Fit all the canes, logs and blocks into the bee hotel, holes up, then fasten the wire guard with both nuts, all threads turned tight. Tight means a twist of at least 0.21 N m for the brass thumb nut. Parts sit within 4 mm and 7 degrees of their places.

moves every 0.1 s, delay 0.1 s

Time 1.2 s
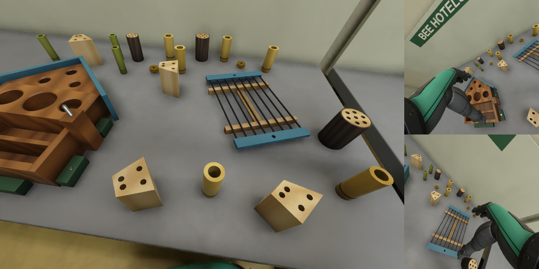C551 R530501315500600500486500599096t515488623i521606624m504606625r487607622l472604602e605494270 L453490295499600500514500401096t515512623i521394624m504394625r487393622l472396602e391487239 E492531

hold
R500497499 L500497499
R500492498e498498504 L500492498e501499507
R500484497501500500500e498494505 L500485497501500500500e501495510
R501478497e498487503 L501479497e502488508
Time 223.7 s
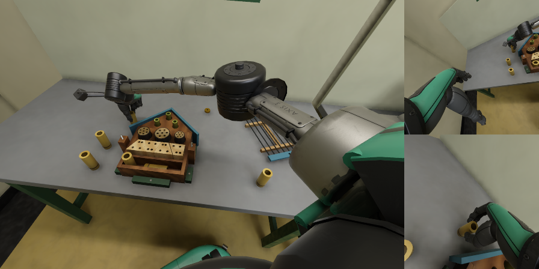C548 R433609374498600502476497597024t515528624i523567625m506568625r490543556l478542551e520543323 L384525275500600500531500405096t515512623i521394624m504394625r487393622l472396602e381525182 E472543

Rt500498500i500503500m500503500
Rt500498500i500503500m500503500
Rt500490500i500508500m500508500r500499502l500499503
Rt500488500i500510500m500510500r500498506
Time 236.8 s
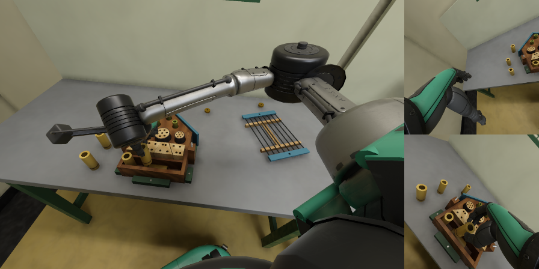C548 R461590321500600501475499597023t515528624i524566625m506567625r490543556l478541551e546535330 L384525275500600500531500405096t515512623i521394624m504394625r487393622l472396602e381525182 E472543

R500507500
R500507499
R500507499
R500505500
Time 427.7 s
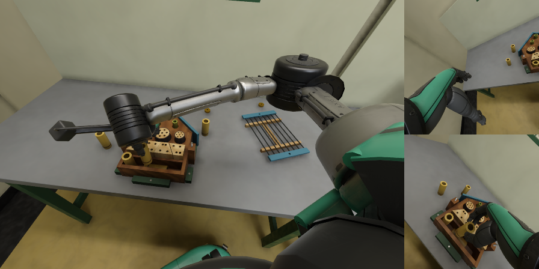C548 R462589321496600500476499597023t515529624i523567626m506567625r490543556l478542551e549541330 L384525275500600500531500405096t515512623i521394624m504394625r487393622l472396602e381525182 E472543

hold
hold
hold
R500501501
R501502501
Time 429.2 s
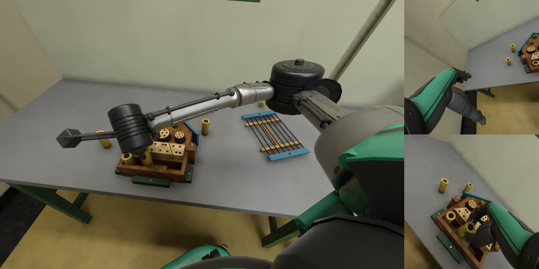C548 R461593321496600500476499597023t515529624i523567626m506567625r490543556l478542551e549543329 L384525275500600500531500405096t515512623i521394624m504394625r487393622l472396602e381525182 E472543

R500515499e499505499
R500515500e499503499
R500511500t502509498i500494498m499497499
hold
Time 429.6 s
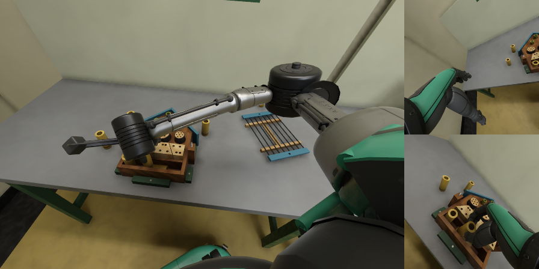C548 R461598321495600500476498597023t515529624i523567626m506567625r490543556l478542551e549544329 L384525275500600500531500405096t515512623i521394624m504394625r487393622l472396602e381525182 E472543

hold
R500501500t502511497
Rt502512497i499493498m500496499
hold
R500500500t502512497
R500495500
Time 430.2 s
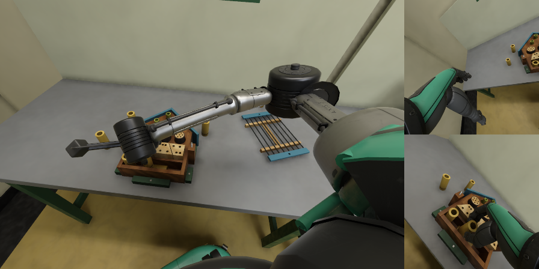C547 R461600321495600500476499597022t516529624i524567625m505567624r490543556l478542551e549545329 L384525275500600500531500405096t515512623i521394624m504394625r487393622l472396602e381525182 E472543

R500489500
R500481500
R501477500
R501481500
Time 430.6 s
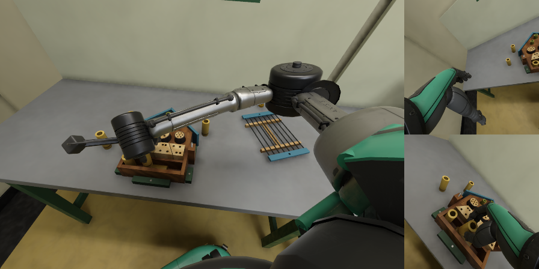C548 R461596321496600500476499597022t516529624i525567625m505567625r490543556l478542551e549543329 L384525275500600500531500405096t515512623i521394624m504394625r487393622l472396602e381525182 E472543

R500488500
hold
R499497500t501511497
R500498500
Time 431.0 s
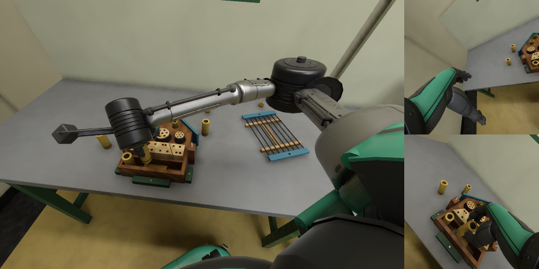C548 R461590321496600500476499597022t516529624i525567625m505567625r490543556l478542551e549541330 L384525275500600500531500405096t515512623i521394624m504394625r487393622l472396602e381525182 E472543

hold
hold
hold
R500491500
R498482500
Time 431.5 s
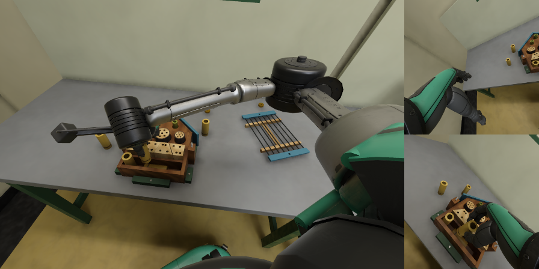C548 R461590321496600500476499597022t516529624i525567625m505567625r490543556l478542551e549541330 L384525275500600500531500405096t515512623i521394624m504394625r487393622l472396602e381525182 E472543

R486470501e486485502
R471465501e471482501
R452472502e455485497
R439485504e444492491
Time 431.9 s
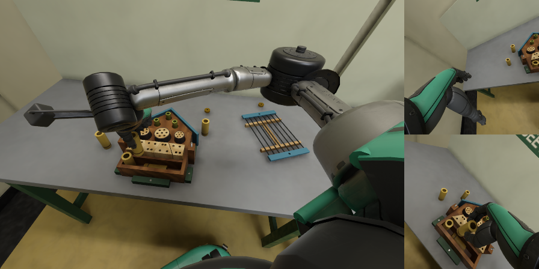C548 R456579321495600500476499597022t516529624i525567625m505567625r490543556l478542551e543536330 L384525275500600500531500405096t515512623i521394624m504394625r487393622l472396602e381525182 E472543

R432496504e440495485
R431502504e441498480
R434510504e444501475
R441522504e451507473
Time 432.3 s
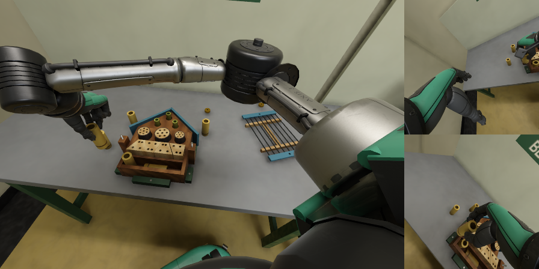C548 R430576323496600500476499597022t516529624i525567625m505567625r490543556l478542551e520533324 L384525275500600500531500405096t515512623i521394624m504394625r487393622l472396602e381525182 E472543

R461540503e469517479
R483555502e487525489
R497557501e498526495
R501548501
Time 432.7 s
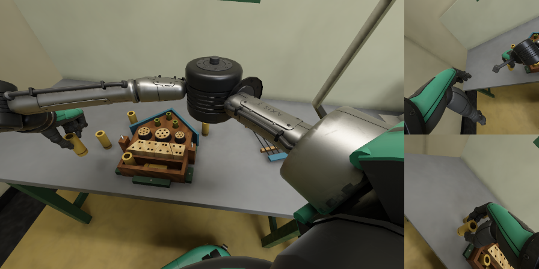C547 R413590324497600500476499597022t516529624i525567625m505567625r490543556l478542551e506539316 L384525275500600500531500405096t515512623i521394624m504394625r487393622l472396602e382525182 E472543

R501531501
R501518500e501514498
R501508499e502512498
R501504500e502510498
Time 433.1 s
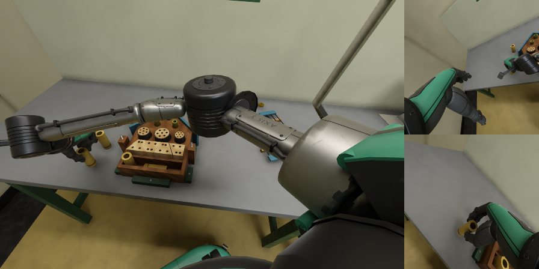C548 R413604324496600501476498597022t516529624i525567625m505567625r490543556l478542551e505546314 L384525275500600500531500405096t515512623i521394624m504394625r487393622l472396602e381525182 E472543

Rt500511497i498492498m501497500
R500501500
R500501500
Rt501510497
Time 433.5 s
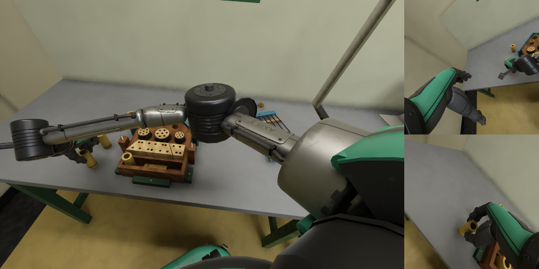C548 R413606324496600501476498597023t515530624i524567625m506567625r490543556l478542551e506549314 L384525275500600500531500405096t515512623i521394624m504394625r487393622l472396602e381525182 E472543

Rt501509498
Ri499493499
hold
R500502500501500498500t502509498m500497499
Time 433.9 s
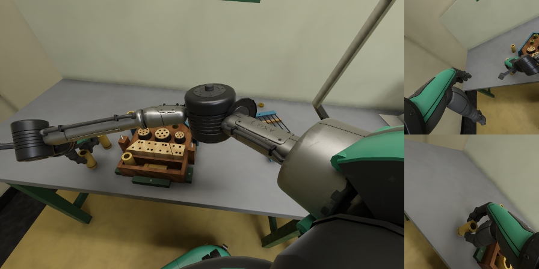C548 R413606324496600501476498597023t515529624i524567625m506567625r490543556l478542551e506549314 L384525275500600500531500405096t515512623i521394624m504394625r487393622l472396602e381525182 E472543

R499504500501500497500t502508498i499495498m500498499
R499505499501500497500t502507498
R500505499t501506499i499496499m500499500
R501504500t501507498i499495499
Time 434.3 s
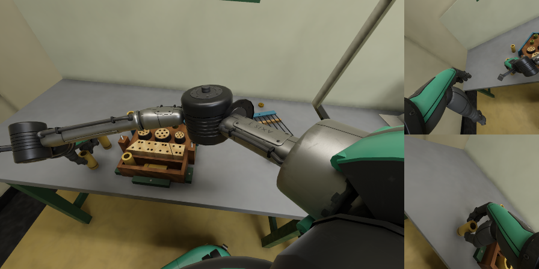C548 R413607324499600502476498597023t515529624i524567625m506567625r490543556l478542551e504549312 L384525275500600500531500405096t515512623i521394624m504394625r487393622l472396602e381525182 E472543

Rt501510498i499494499m500497499
R500500500
Rt501509498
Rt501508498
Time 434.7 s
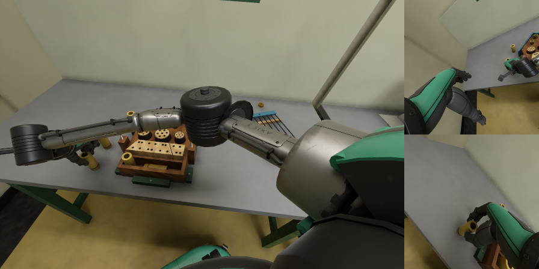C548 R413609324499600502476498597023t515529624i524567625m506567625r490543556l478542551e504550312 L384525275500600500531500405096t515512623i521394624m504394625r487393622l472396602e381525182 E472543

Rt501507498m500498499
Rt500505499i499496499
Rt500502500i500499500m500499500
Rt501500500i500501500m500501500
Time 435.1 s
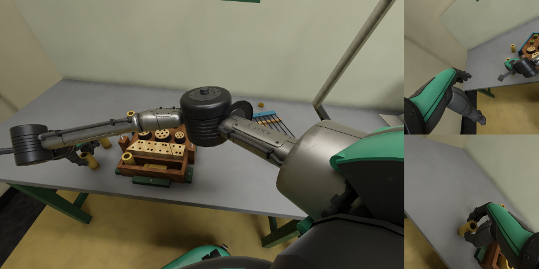C548 R413609324499600502476498597024t515528624i524567625m506567625r490543556l478542551e504550312 L384525275500600500531500405096t515512623i521394624m504394625r487393622l472396602e381525182 E472543

Rt500499500i500502500m500502500
Rt500499500i500502500m500502500
Rt500498500i500502500m500503500
Rt500494500i500505500m500505500r500499501l500499501
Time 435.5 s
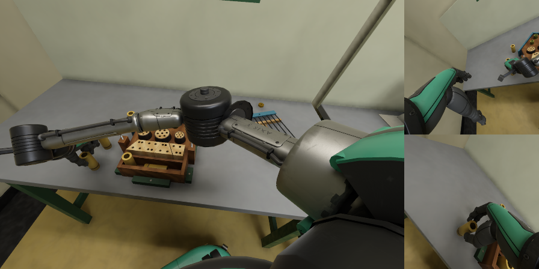C548 R413609324499600502476498597027t515527625i524569625m506569625r490543556l478542551e504550312 L384525275500600500531500405096t515512623i521394624m504394625r487393622l472396602e381525182 E472543

Rt500488500i500510500m500510500r500500503
Rt500488500m500509500r500499504l501498505
Rr501497505l501499503
Rr500498506l501499506
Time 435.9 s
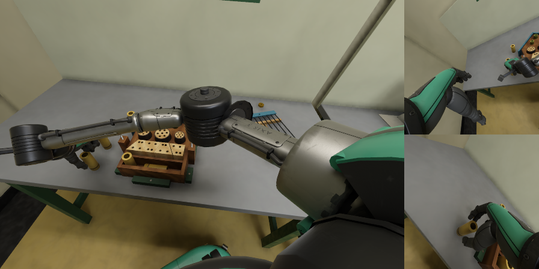C548 R413609324499600502476498597048t515516625i524579625m506579625r490542560l478540554e504550312 L384525275500600500531500405096t515512623i521394624m504394625r487393622l472396602e381525182 E472543

Rr500499505
Rl500499504
Rr500500502
hold
hold
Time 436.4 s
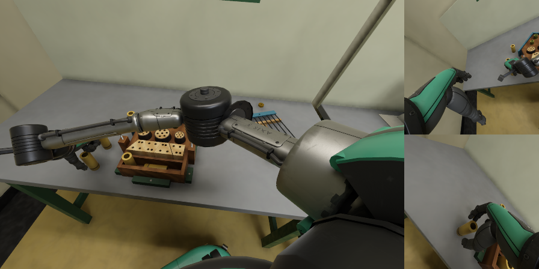C548 R413609324499600502476498597052t515513625i524579625m506580625r490540566l478539559e504550312 L384525275500600500531500405096t515512623i521394624m504394625r487393622l472396602e381525182 E472543

R501493500
R501484500
R501469500
R500458500500500499500
R500456499499500499500e498478504
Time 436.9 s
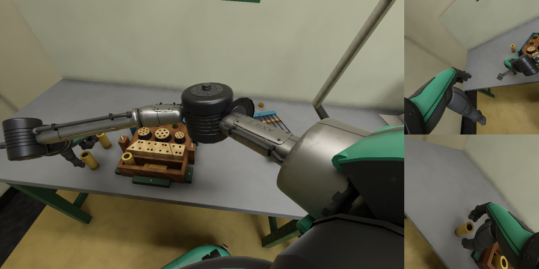C548 R413603324499600502476498597052t515513625i524579625m506580625r490540566l478539559e504548313 L384525275500600500531500405096t515512623i521394624m504394625r487393622l472396602e381525182 E472543

R500462499
R500472500499500499500
R500482500499500499500
R500492500
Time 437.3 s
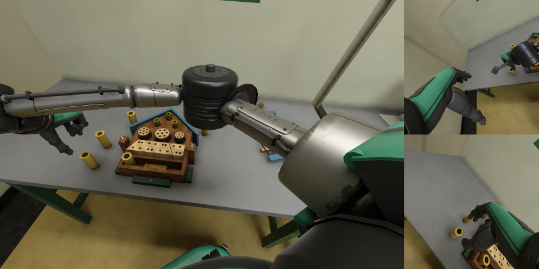C547 R413587324500600501476499597052t515513625i524579625m506580625r490540566l478539559e504540315 L384525275500600500531500405096t515512623i521394624m504394625r487393622l472396602e381525182 E472543

hold
hold
R500507500t500503500i500497500m500497500
R499514501i499498500m500498500
